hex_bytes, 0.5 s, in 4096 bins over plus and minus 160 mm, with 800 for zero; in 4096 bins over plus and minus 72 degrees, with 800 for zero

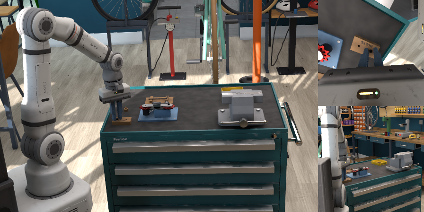R -212 828 1839, 0 100 0, -90 0 -43, 13. Base. Camera 856, -2 40 92, 100 6 0

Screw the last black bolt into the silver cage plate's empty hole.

8087F780D800800800FFF800800800
